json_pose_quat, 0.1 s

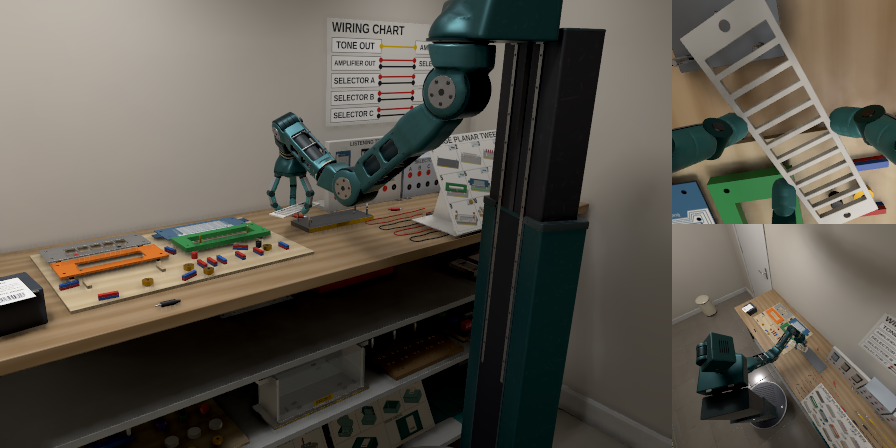R 329 -479 89, -1 0 -100, 27 96 0, 61, tips 0 -37 151, 38 22 153, -31 18 151. Base. Camera 576 1018 503, -23 -93 -29, -97 24 2
{"arm": {"position": [0.329, -0.479, 0.089], "rotation": [0.004, -0.136, -0.991, -0.002], "gripper": 0.061, "thumb": [0.000, -0.037, 0.151], "index": [0.038, 0.022, 0.153], "middle": [-0.031, 0.018, 0.151]}, "base": [0.000, 0.000, 0.000]}

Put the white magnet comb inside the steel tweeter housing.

{"arm": {"rotation": [0.003, -0.136, -0.991, -0.002], "gripper": 0.046, "thumb": [0.000, -0.032, 0.150], "index": [0.025, 0.014, 0.150], "middle": [-0.024, 0.014, 0.150]}, "base": [0.000, 0.000, -0.116]}
